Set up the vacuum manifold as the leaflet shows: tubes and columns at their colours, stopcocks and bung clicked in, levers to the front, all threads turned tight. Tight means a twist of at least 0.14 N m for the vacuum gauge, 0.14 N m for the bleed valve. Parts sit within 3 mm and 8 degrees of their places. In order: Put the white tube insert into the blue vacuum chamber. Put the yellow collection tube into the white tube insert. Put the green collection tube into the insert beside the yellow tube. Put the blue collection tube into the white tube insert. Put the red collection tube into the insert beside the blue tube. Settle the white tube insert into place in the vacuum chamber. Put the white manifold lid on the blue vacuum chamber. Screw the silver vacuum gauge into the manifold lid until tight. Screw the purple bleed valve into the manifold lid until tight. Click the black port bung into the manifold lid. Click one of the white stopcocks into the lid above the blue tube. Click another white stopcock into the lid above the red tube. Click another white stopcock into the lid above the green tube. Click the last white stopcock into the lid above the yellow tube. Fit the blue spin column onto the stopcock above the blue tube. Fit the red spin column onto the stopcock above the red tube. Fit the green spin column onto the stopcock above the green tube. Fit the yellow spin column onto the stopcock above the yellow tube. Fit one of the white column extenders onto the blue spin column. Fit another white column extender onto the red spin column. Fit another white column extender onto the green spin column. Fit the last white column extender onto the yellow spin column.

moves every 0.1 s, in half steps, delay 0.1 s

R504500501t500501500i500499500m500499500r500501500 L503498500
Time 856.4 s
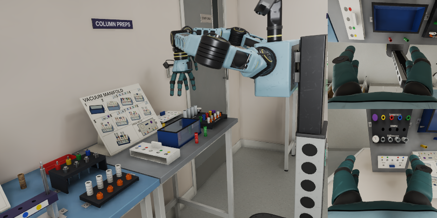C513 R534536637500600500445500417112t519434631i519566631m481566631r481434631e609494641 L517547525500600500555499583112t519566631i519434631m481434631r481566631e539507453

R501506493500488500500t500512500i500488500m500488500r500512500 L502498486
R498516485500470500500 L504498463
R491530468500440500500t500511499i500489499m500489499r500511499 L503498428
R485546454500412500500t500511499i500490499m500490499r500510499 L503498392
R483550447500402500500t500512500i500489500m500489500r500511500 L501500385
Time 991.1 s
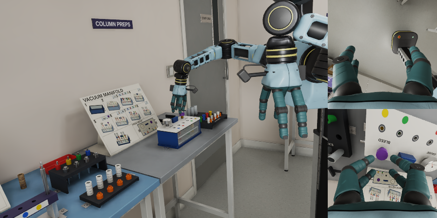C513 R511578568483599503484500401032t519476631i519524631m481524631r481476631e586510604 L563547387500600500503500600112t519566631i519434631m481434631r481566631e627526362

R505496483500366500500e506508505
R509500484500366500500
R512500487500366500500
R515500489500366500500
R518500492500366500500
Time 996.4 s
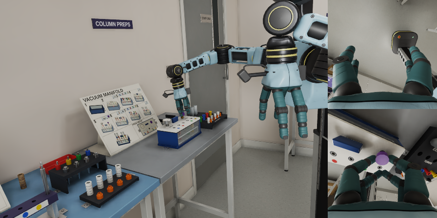C513 R519584565516599493540500592021t519481630i519519631m481505627r481494626e580516601 L563547387500600500503500600112t519566631i519434631m481434631r481566631e627526362

R488500489500642500500e518494513
R485500492500642500500
R483498495500644500500
R483498498499644501500
R483500504499642501500
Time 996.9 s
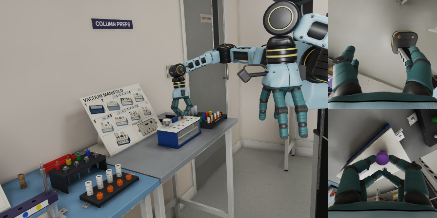C513 R516584563501599484600500508021t519481630i519519631m481505627r481494626e584515603 L563547387500600500503500600112t519566631i519434631m481434631r481566631e627526362

R485498508499642501500
R488498511499642501500e507488504
R488498513499644501500e501484499
R492500517499644501500
R495500517500644500500
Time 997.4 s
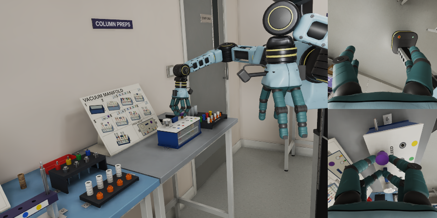C513 R512584565485599491555501416021t519481630i519518631m481505627r481494626e586513605 L563547387500600500503500600112t519566631i519434631m481434631r481566631e627526362

R500500518500642500500
R504500520500638500500e485486487
R505498518499624501500e485488487
R506498514499602501500e485490487
R506498508500564500500
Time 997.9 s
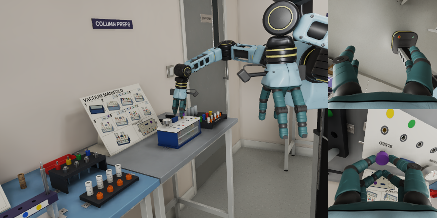C513 R511584569484598508458500409021t519481630i519518631m481505627r481494626e584511603 L563547387500600500503500600112t519566631i519434631m481434631r481566631e627526362

R504500504500530500500
hold
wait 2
R501498501t500508497i500487495m500494497r500506497
R501496501t500501500i500501500m500499500r500499500
Rt500498500i500502500m500502500r500498500
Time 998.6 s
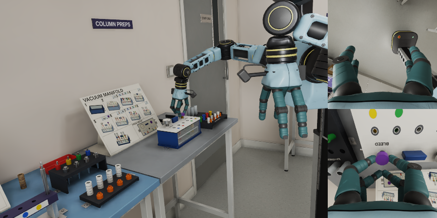C513 R512584570486599511441500420023t519481631i519519631m481505627r481493627e583510602 L563547387500600500503500600112t519566631i519434631m481434631r481566631e627526362

Rt500496500i500504500m500504500r500496500
Rt500495500i500504500m500505500r500496500
Rt500497500
Rt500499500i500501500m500510502r500492502
R503496500500496500500m500511503r500490503
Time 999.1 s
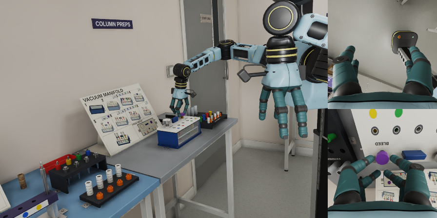C513 R512584570486598511441500420032t519476631i519524631m481512628r481487627e583510602 L563547387500600500503500600112t519566631i519434631m481434631r481566631e627526362

R500482497500470500500m500511503r500490503
R498468493500440500500
R498466487500404500500m500505502r500496502
R499476483500378500500m500503501
R503488481500364500500r500498501e510508509
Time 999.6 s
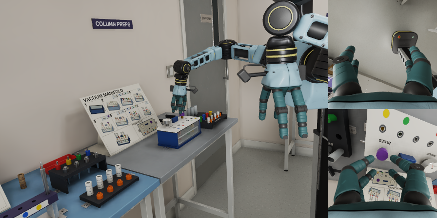C513 R511579568483599503486500401032t519476631i519524631m481523631r481477631e586511604 L563547387500600500503500600112t519566631i519434631m481434631r481566631e627526362

R505496483500358500500e507506507
R509498484499358501500e504506504
R511498485499358501500
R516498488500358500500
R519500490500358500500
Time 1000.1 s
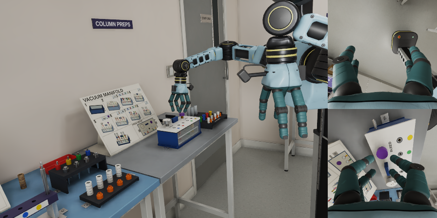C513 R513578564490599486580500440032t519476631i519524631m481524631r481476631e587512605 L563547387500600500503500600112t519566631i519434631m481434631r481566631e627526362

R521500495500356500500
R521500497500356500500
R520500502500358500500e477504484
R520502505500358500500e478498483
R518514510500358500500
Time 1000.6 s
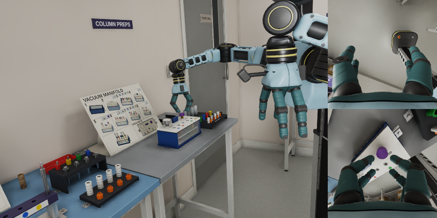C513 R517578563507599485591500542032t519476631i519524631m481524631r481476631e583514602 L563547387500600500503500600112t519566631i519434631m481434631r481566631e627526362

R518528513500356500500
R514530518500358500500
R510524519500358500500
R505512521500358500500e487500488
R501504520500358500500e487496488
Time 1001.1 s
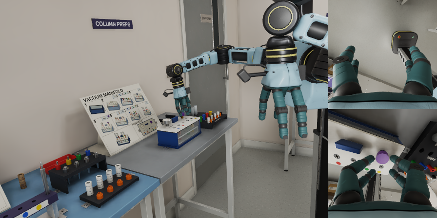C513 R520584567517598499507500600032t519476631i519524631m481524631r481476631e579516600 L563547387500600500503500600112t519566631i519434631m481434631r481566631e627526362

R498500517500356500500e491496492
R494500516500358500500e496498496
R489500515500358500500e500498500
R487498515500362500500e503498503
R488498511500376500500e507500507
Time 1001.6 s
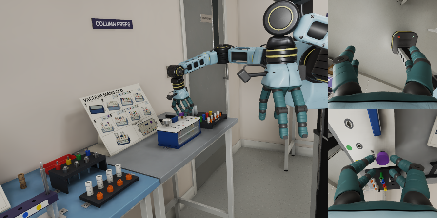C513 R518584571509598514415500553032t519476631i519524631m481524631r481476631e579515599 L563547387500600500503500600112t519566631i519434631m481434631r481566631e627526362

R490498508500400500500e507500507
R494500503500436500500e504500504
hold
hold
hold
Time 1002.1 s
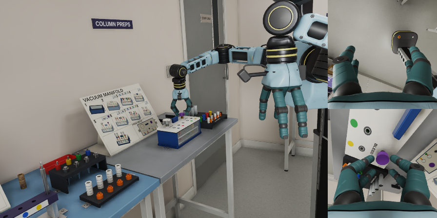C513 R516584572502598517400500509032t519476631i519524631m481524631r481476631e580515600 L563547387500600500503500600112t519566631i519434631m481434631r481566631e627526362

hold
hold
hold
R503498503
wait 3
R501500501t500504500i500495500m500495500r500505500
R501502501
Rt500504500i500495500m500495500r500505500
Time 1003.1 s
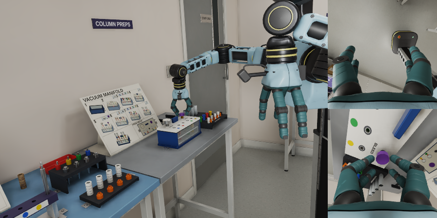C513 R516584572502598517400500510028t519478631i519522631m481522631r481478631e580515600 L563547387500600500503500600112t519566631i519434631m481434631r481566631e627526362

Rt500504500i500499500m500495500r500505500
R503500500t500501500i500498499m500499499r500502499
Rt500506498i500488496m500491496r500510496
Rt500511496i500479492m500483493r500517493
R503500500500504500500t500515494i500474489m500479490r500521490
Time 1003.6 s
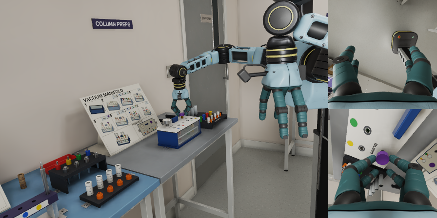C513 R516584572502598517400500510023t519481631i519520631m481514629r481487629e580515600 L563547387500600500503500600112t519566631i519434631m481434631r481566631e627526362

R506500500500530500500i500476489m500485493r500515493
R510498498500562500500t500516494i500474489m500489495r500511495
R515498495500598500500
R518500492500622500500
R516500488500636500500e491500492
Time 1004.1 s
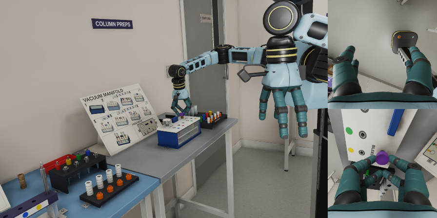C513 R517584571509598515412500548021t518481630i519519631m481506626r481495627e579516599 L563547387500600500503500600112t519566631i519434631m481434631r481566631e627526362

R515500486500642500500e494498495
R510498482500642500500
R508498483500642500500
R502500483500642500500
R499500483500644500500
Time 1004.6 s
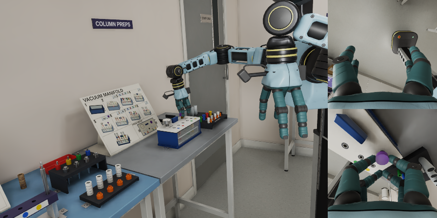C513 R520584567517598500499500600021t518481630i519518631m481506627r481495627e579517600 L563547387500600500503500600112t519566631i519434631m481434631r481566631e627526362

R495500485500644500500e512498511
R492500485499644501500e519492515
R488500489499644501500
R485498492499644501500
R483498495500644500500
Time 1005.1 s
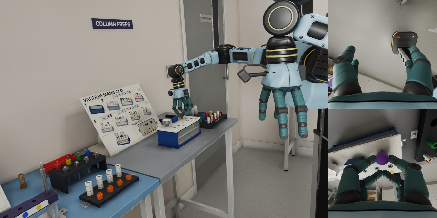C513 R517584563507599485588501548021t518481630i519518631m481506627r481495627e583516603 L563547387500600500503500600112t519566631i519434631m481434631r481566631e627526362

R483500498500642500500
R483500504499642501500
R485498508499644501500e510492507
R486498512499644501500e507488504
R489498515497644500500e503486500
